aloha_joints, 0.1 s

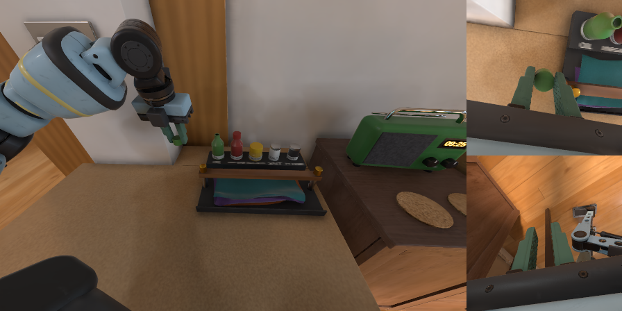R joints 143 111 -86 144 -78 104 -56, 269 -430 62, 1 0 -100, -100 -1 -1, 20. L joints 138 57 -75 110 90 -105 67, 526 307 159, 23 7 -97, 25 -97 -1, 26. Torso joints 230. Base. Head 22 38. Camera 247 32 381, 73 29 -62, 37 -93 0
[2.403, 0.995, -1.310, 1.925, 1.574, -1.837, 1.167, 0.23, 2.489, 1.934, -1.501, 2.513, -1.369, 1.823, -0.977, 0.18, 0.230, 0.000, 0.000, 0.000, 0.382, 0.663]

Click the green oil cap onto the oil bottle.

[2.427, 0.890, -1.346, 1.831, 1.562, -1.821, 1.162, 0.00, 2.489, 1.934, -1.495, 2.511, -1.364, 1.825, -0.977, 0.18, 0.229, 0.000, 0.000, 0.000, 0.382, 0.663]
